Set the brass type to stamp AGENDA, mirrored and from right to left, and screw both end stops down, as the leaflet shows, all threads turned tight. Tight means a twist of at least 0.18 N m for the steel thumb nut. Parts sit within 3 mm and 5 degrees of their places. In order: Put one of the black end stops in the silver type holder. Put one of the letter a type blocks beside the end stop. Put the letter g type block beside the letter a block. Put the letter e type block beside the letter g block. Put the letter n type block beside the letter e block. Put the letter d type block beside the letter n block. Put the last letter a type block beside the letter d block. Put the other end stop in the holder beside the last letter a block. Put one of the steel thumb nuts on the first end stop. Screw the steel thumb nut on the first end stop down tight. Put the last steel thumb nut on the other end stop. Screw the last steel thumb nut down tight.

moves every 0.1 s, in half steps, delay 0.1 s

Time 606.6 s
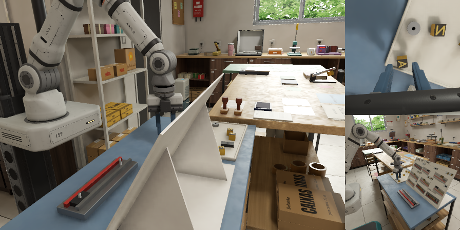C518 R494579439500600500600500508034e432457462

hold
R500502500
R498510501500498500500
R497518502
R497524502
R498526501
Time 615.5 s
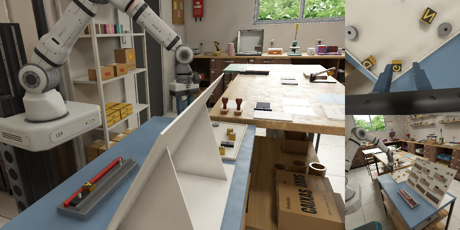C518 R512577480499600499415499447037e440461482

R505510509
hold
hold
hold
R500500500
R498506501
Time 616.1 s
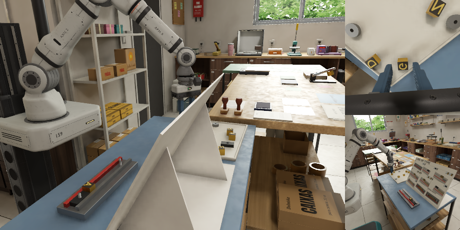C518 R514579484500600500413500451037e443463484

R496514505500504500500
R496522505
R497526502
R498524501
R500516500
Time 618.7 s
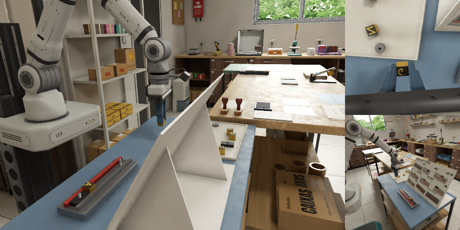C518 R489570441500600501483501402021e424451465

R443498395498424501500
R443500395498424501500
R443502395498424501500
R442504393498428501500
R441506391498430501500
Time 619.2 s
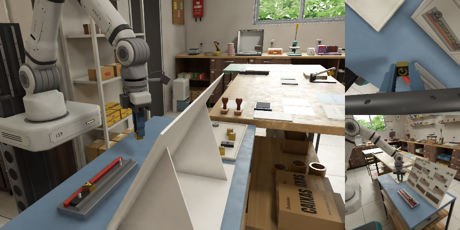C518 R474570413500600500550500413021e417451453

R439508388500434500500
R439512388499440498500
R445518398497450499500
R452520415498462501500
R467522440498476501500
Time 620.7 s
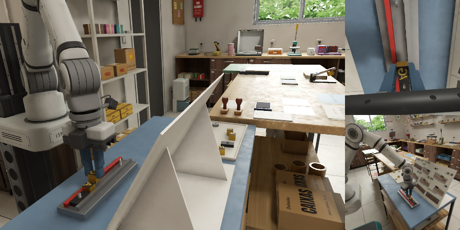C518 R454579376500600500594500465021e412459432

R500520500
R499514498
R498510497
hold
R499502498
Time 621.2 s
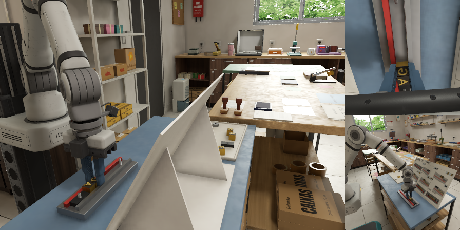C518 R453583376500600500594500465021e414461429

hold
hold
R500502500500500500513
hold
hold
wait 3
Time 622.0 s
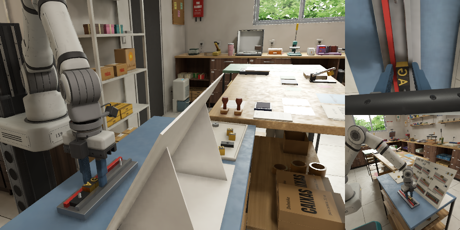C518 R454584376500600500594500465034e414462429

hold
hold
R500486500
R502472503500504500503
R513458522502516499500
R527450547503530498500
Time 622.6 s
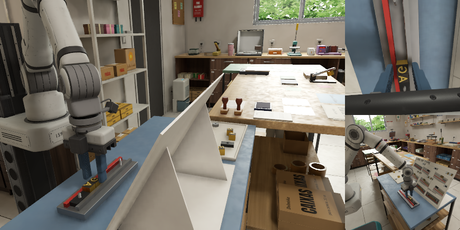C518 R454580376500600500593500462034e413460431

R545456573505546497500
R557468589507558496500
R563480595506568494500
R564486592508572493500
R563490588507576491500
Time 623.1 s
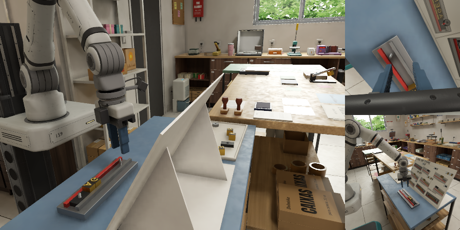C518 R467571397505600503563499422037e414453443

R565492583506578490500
R567494579504580491500
R568494576503580489500
R569496571500582488500
R570498568500582488500
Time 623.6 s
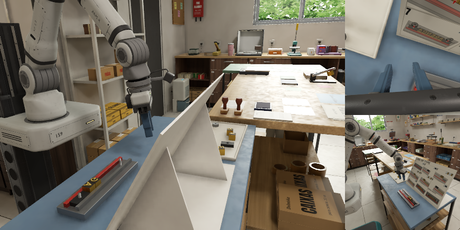C518 R485569418515599499496499400037e417450455

R571500562498580489500
R575500556497578490500
R584498544497578490500
R591500532495580491500
R597502510493580492500
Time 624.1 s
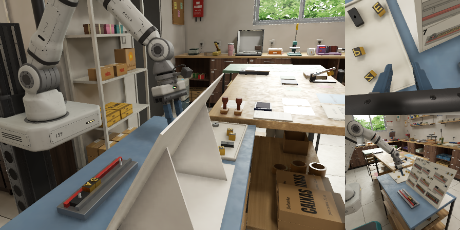C518 R503569432518597485436499423037e427453464

R600504488491578493500
R596510462492574495500
R589518443494568497500
R574528436494556497500
R555536440494544497500
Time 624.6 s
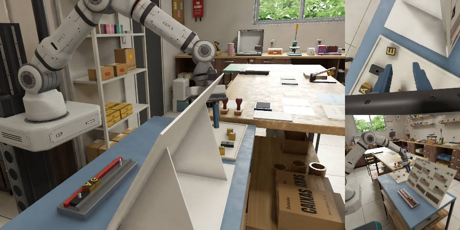C518 R531572425503595469401499487037e448471464

R531536458495528499500
R513530479497514499500
R503516494
hold
hold
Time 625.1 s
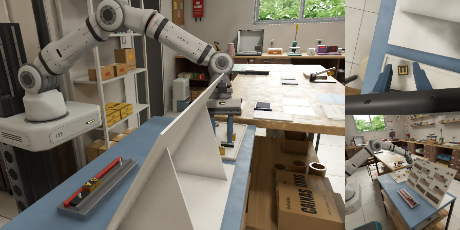C518 R537579417498594466400500505037e457486460

R499508503500502500500
R500518504500504500500
R500526504
R501526502
R500520500
R500512500500500500463
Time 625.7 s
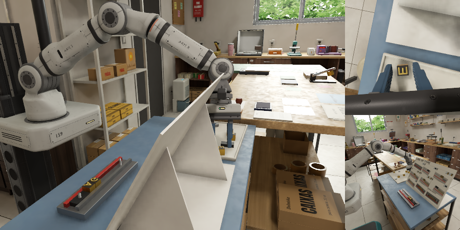C518 R537584418497594466400500507037e459488460

hold
R500502500
hold
hold
hold
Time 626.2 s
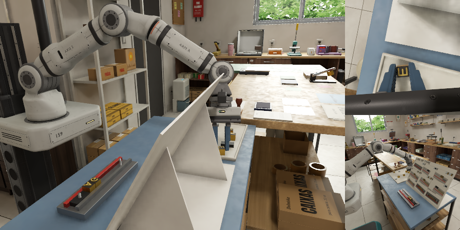C518 R537585418497594466400500507022e459489460

hold
hold
R498488501
R498470501500498500500
R493444509499488498500
R484426521499474498500
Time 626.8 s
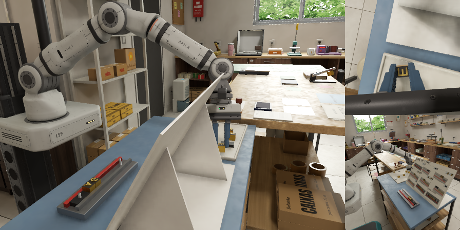C518 R537582418498594466400500506021e458487460

R462426546500456500500
R440440563501442502500
R421458563501432502500
R410474553500428500500
R404488531500424500500
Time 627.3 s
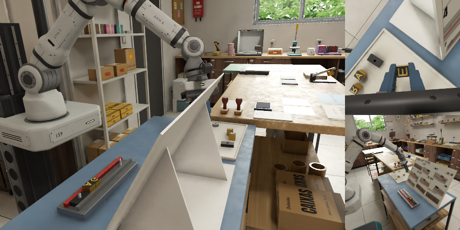C518 R523567431515594469409500458021e442464467

R407494511501424502500
R419496489501432502500
R434498478501440502500
R443500473500444500500
R447500469500446500500
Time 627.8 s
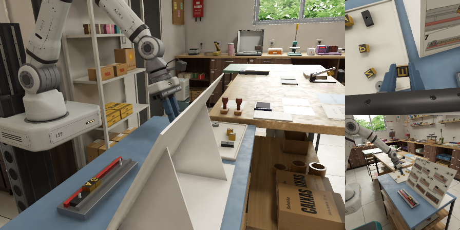C518 R503566432529594482447500415021e421449466

R450500462498446501500
R452500461498444501500
R450500458498440501500
R447500450500436500500
R443502443500432500500
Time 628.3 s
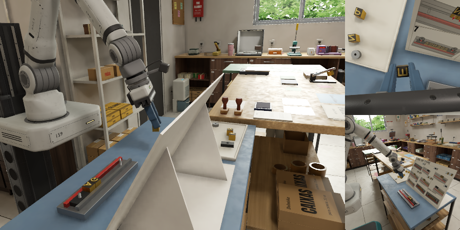C518 R488566421535594500501500400021e413447459

R438504434498424501500
R434506427498420501500
R432508419498420501500
R430512416500424500500
R429514412500428500500
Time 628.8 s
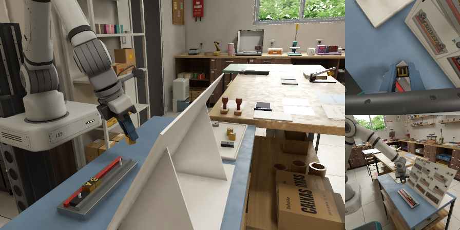C518 R473567405528594520559500420021e410451444

R435520413498436501500
R444528421498448501500
R457532439498462501500
R476530463498478501500
R491522484
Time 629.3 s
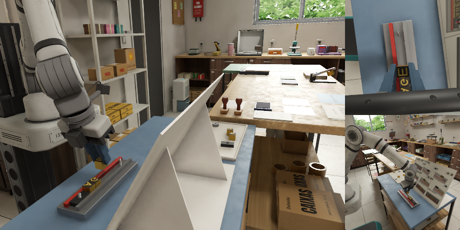C518 R456574383513594532593500462021e410461427

R497510495
R497502499500500500500
hold
hold
R501504502
R502508503
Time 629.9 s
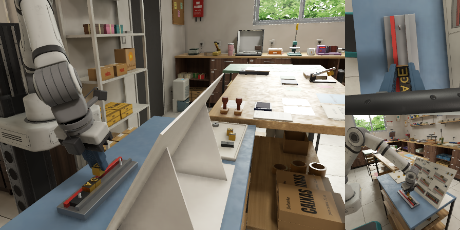C518 R455576382512594532593500464021e410464424

R502516503
R501522502
R499524498
R499520498
R498514497
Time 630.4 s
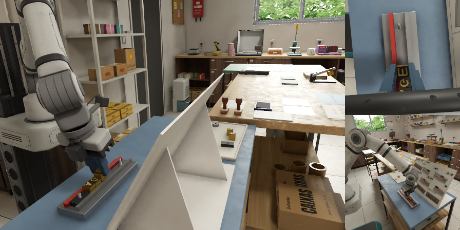C518 R456581382512594532593500464021e412466423

R498508497
R498504497
hold
hold
R500502500500498500513
hold
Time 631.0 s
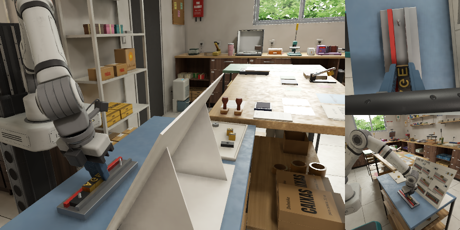C518 R455583381512594532593500464021e412467421

hold
hold
hold
hold
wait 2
R500486500
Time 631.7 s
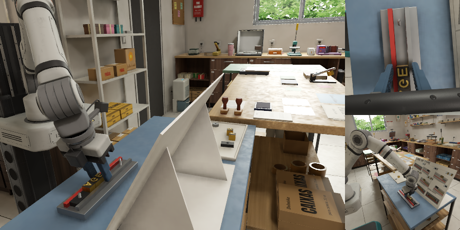C518 R456583381512594532594500465034e412467421

R502474503500502500503
R518464522498508501500
R536462546495516503500
R558464570493528504500
R569474585491536505500
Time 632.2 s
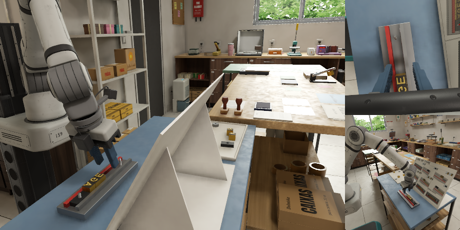C518 R461575388513595529590500457037e412462427

R574484591490542506500
R575490593488546507500
R573492592489550509500
R572494590492552510500
R572498590493554511500
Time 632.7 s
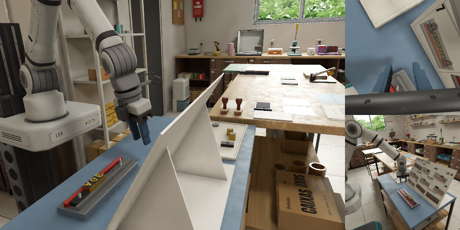C518 R480572412515598513565500424037e417454446

R571502593494554513500
R569504594494552513500
R569506594495550512500
R570510596498548513500
R569514594500542512500
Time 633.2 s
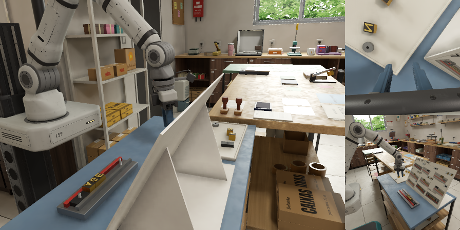C518 R499573436507600501523500403037e428455460

R560520583501534509500
R549522568499524505500
R532524546499514503500
R517522525501506502500
R507512508
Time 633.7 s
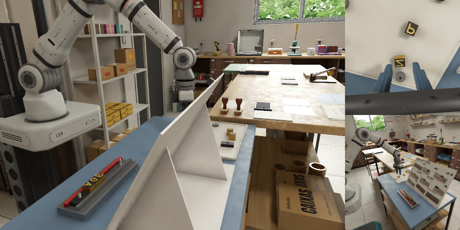C518 R512578454500600499501499400037e441463469

hold
hold
hold
R497510502500502500500
R496520505499504498500
R498526504
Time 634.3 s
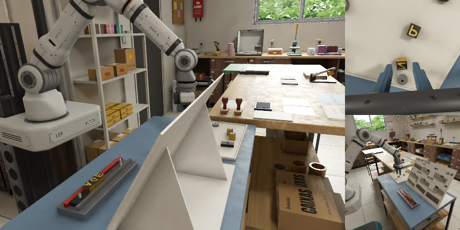C518 R512580455500600500499500400037e442464469

R498526501
R500520500
R500510500
R500504500
hold
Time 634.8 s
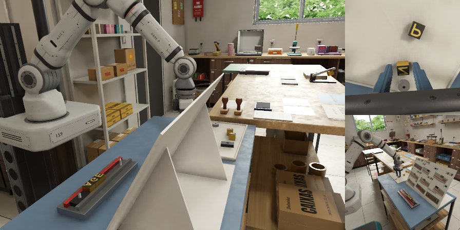C518 R512586455500600499498499400037e444466469

R500500500500500500463
R500500500
hold
hold
hold
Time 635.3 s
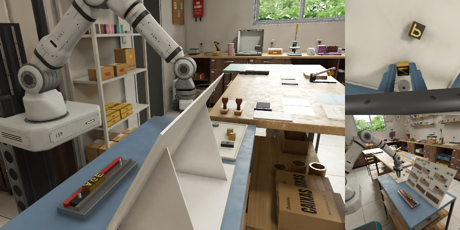C518 R512586455500600499498499400022e445466469

hold
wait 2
R500486500
R497470495500498500500
R483448480500490500500
R466436458500480500500
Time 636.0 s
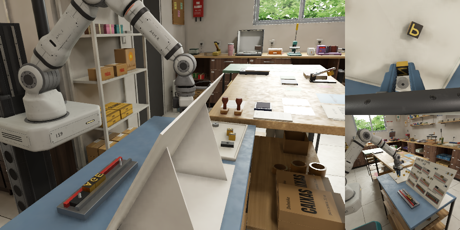C518 R512582454500600499500499400021e443465469

R445442430500468500500
R428458410501458502500
R421474401501450502500
R420482399500444500500
R419488397498442501500
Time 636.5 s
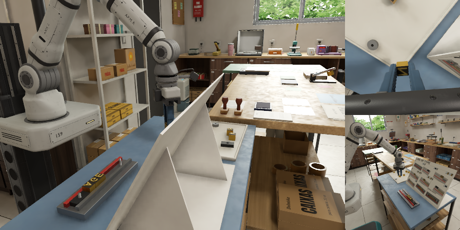C518 R497571436501600501530500405021e429455462

R419492397498440501500
R420498399498440501500
R419502397498440501500
R419506397498444501500
R421512398498450501500
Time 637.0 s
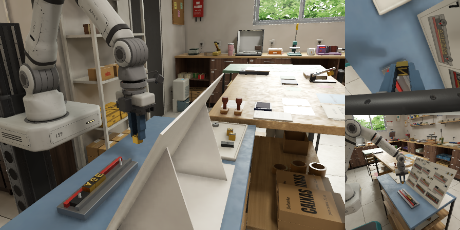C518 R473570407500600501579500438021e418452451

R426518406498458501500
R436524419498468501500
R459526445498480501500
R478524471
R492514491500498500500
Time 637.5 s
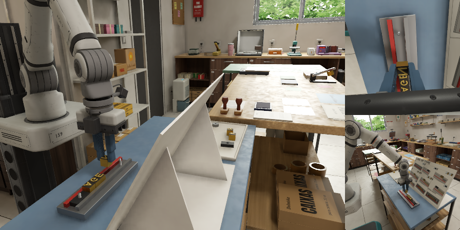C518 R458575387500600500593500464021e413455439

hold
R500500500
hold
hold
R499504498
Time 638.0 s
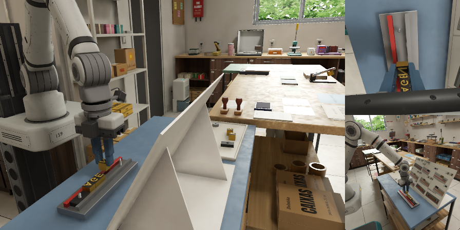C518 R457576386500600500593500464021e413456438

R499510498
R499518498
R500522500
R498522501
R500520500
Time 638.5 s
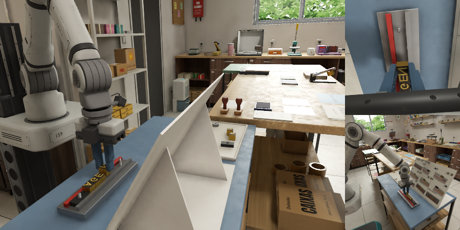C518 R457580386500600501593500464021e414457436

R498514497
R498508497
R498504497
hold
hold
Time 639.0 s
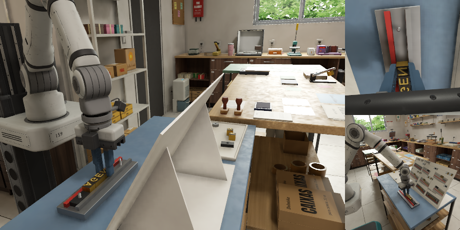C518 R457583385500600500593500464021e415459434

R500502500498500501513
hold
hold
hold
hold
hold
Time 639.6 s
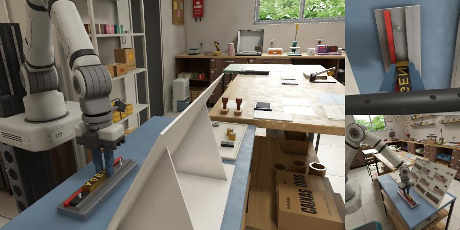C518 R457583385500600500593500464021e415459434

hold
hold
hold
hold
R500486500
R502472503500502500503
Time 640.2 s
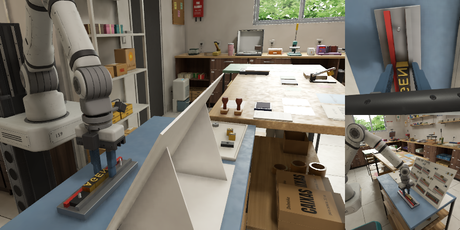C518 R457583385500600500593500464034e415459434

R518464527500508500500
R538464557500518500500
R558468582500530500500
R567476598502540499500
R571484605502546499500
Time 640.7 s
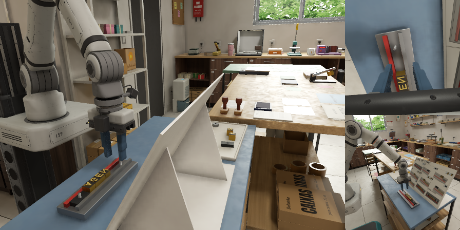C518 R464575396500600499588500452037e416454443

R572490606500550500500
R571492605500552500500
R570494603502556499500
R570496603502558499500
R570498603502560499500
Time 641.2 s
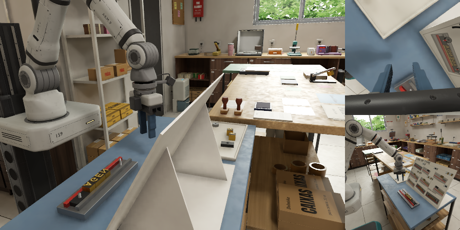C518 R483572423500600499557499418037e423453457

R570500603502560499500
R570500603502560499500
R570502603502560499500
R570504603502558499500
R570506603502556499500
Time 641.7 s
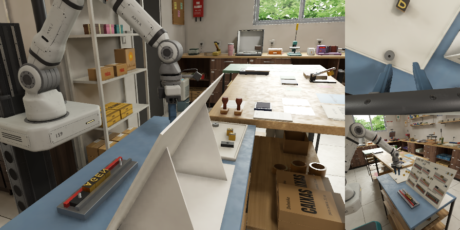C518 R502572450500600499506499400037e432456468

R572508604502554499500
R571512605502550499500
R570514603502544499500
R564518592502536499500
R553522578500528500500
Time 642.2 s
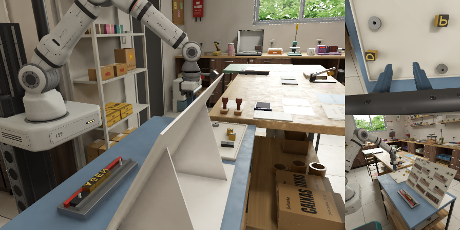C518 R519574475500600500463500407037e444465481

R536522553500516500500
R519518528502506499500
R508510509502502499500
R502504503
hold
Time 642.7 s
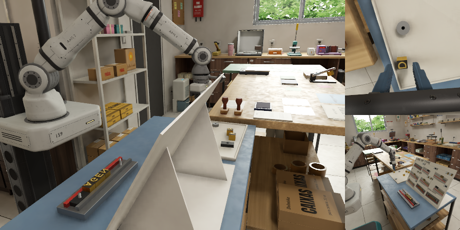C518 R529579490500600500447500415037e451472487

hold
R499508498
R499520498
R497526499
R498526501
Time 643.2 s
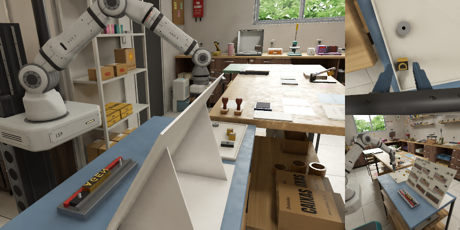C518 R529581490500600500447500415037e452473487

R500518500
R500512500
hold
hold
R500500500500500500463
